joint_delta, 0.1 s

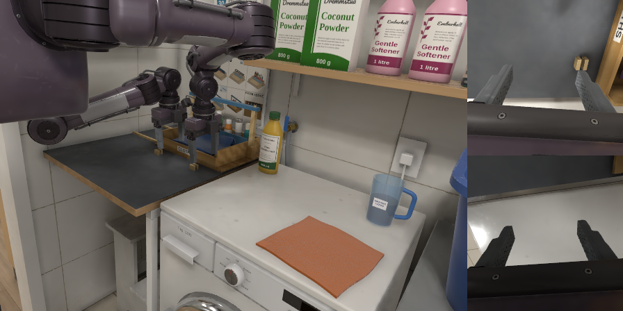R joints 89 14 -105 82 -73 -3 68, 514 -31 968, 8 0 -100, 100 0 8, 79. L joints 15 2 -20 99 15 -108 95, 513 125 968, 9 0 -100, 100 0 9, 79. Torso joints 838. Base. Camera -159 -697 1321, 73 59 -35, 65 -75 8

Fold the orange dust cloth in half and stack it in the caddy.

R500502500503500499501500 L500501498501500499502500 B501451494
